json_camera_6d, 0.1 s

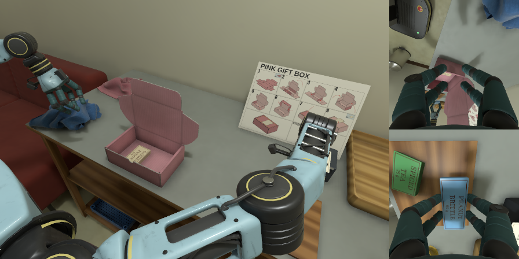R 289 169 671, -4 78 63, 47 -54 70, 39, tips 19 -27 130, 19 28 131, -19 28 131, -19 -28 131. L -411 -82 747, 38 73 57, 4 -63 78, 26, tips 19 21 131, 19 -21 131, -19 -21 131, -19 21 131. Base. Camera 614, 5 -78 -63
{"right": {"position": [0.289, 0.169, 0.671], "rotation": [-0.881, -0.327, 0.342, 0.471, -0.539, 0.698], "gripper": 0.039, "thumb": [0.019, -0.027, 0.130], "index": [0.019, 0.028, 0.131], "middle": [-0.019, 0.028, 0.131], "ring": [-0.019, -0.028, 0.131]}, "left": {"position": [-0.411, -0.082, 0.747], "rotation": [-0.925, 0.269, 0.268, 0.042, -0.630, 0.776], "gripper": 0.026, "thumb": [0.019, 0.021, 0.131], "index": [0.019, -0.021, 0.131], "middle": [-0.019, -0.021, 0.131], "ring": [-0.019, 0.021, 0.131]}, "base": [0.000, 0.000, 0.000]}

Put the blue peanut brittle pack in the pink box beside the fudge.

{"right": {"position": [0.287, 0.126, 0.637], "rotation": [-0.889, -0.318, 0.329, 0.456, -0.544, 0.705], "gripper": 0.025, "thumb": [0.019, -0.016, 0.127], "index": [0.019, 0.008, 0.125], "middle": [-0.019, 0.008, 0.125], "ring": [-0.019, -0.008, 0.125]}, "left": {"position": [-0.411, -0.082, 0.748], "rotation": [-0.925, 0.270, 0.269, 0.042, -0.630, 0.775], "gripper": 0.026, "thumb": [0.019, 0.021, 0.131], "index": [0.019, -0.021, 0.131], "middle": [-0.019, -0.021, 0.131], "ring": [-0.019, 0.021, 0.131]}, "base": [0.000, 0.000, 0.000]}
